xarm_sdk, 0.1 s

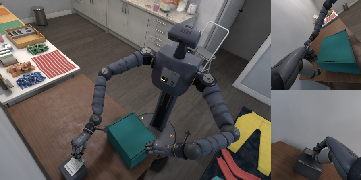R 808 -176 127, 56 26 -79, 83 -14 54, 0, tips 15 41 124, 24 51 126, 6 52 125, -10 42 56, -22 41 51. L 580 153 238, 6 -25 -97, -20 95 -26, 31, tips 15 -24 124, 21 -70 125, 4 -70 126, -13 -71 122, -28 -72 109. Base. Camera 993 201 1057, -63 -32 -71, -55 83 11
right.set_servo_cartesian([808.3, -175.7, 127.0, 145.4, -16.9, 91.9])
right.set_gripper_position(0)
right.move_thumb(15.2, 41.0, 123.8)
right.move_index(23.5, 51.3, 125.7)
right.move_middle(5.8, 52.1, 125.1)
right.move_ring(-9.8, 41.9, 56.3)
right.move_little(-21.8, 41.5, 50.8)
left.set_servo_cartesian([580.3, 153.4, 237.5, -165.2, 0.2, -168.2])
left.set_gripper_position(279)
left.move_thumb(15.0, -23.6, 124.4)
left.move_index(20.8, -69.7, 125.2)
left.move_middle(4.2, -70.5, 125.5)
left.move_ring(-12.8, -70.7, 121.7)
left.move_little(-27.5, -72.3, 109.0)
base.move(0.0, 0.0, 0.0)

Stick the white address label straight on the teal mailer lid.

right.set_servo_cartesian([813.7, -177.2, 138.8, 145.4, -16.8, 91.9])
right.move_thumb(16.4, 53.6, 118.9)
right.move_index(21.6, 43.9, 122.9)
right.move_middle(5.2, 45.8, 121.9)
right.move_ring(-9.9, 42.4, 56.1)
right.move_little(-21.4, 41.5, 50.7)
left.set_servo_cartesian([580.3, 153.5, 237.6, -165.2, 0.2, -168.2])
left.set_gripper_position(280)
left.move_thumb(14.8, -23.4, 124.4)
left.move_middle(4.1, -70.4, 125.6)
left.move_ring(-12.9, -70.7, 121.8)
left.move_little(-27.6, -72.1, 108.9)
